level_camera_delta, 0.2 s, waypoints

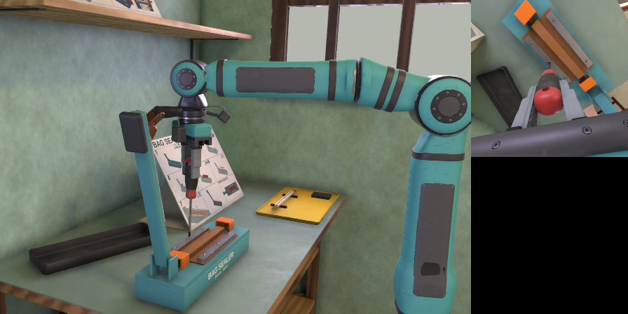R -100 261 1039, 0 100 1, 60 1 -80, 31. Camera 1305, 1 21 98, 100 -3 0

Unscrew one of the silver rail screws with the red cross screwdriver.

R499502501499432500491
